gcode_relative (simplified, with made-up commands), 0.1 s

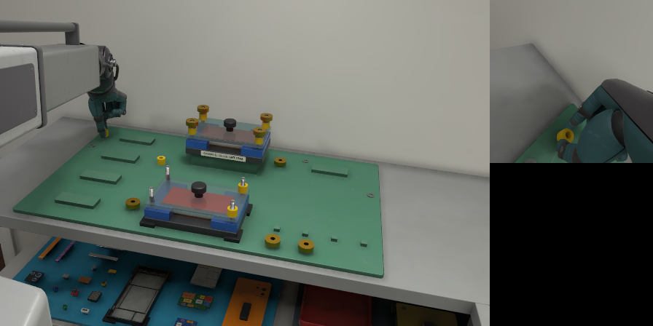R 930 16 30, 0 0 -100, 100 -1 0, 0, tips 15 34 122, 16 61 122, 7 32 77, -8 29 71, -16 30 62. Base. Camera -166 -246 536, 88 -7 -47, -5 -100 5

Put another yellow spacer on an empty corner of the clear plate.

G91 G1 X-0.7 Y0.3 Z5.3
M100 (middle) -0.3 0.5 -1.4
M100 (ring) 0.1 -0.6 -1.8
M100 (little) -0.5 1.0 -1.4
